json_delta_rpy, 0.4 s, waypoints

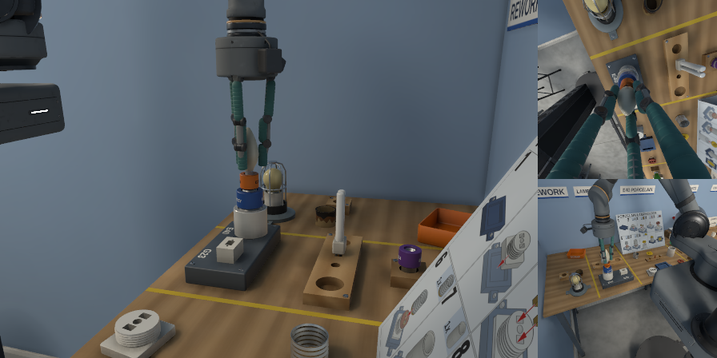R 456 240 168, -1 -1 -100, 91 41 -1, 33. Camera 687 -436 326, -27 93 -26, 96 27 -2

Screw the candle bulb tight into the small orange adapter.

{"arm": {"position": {"x": -0.5, "y": 0.8, "z": 0.8}, "rotation": {"roll": -0.5, "pitch": -0.9, "yaw": -51.8}, "grip": 0.25}}
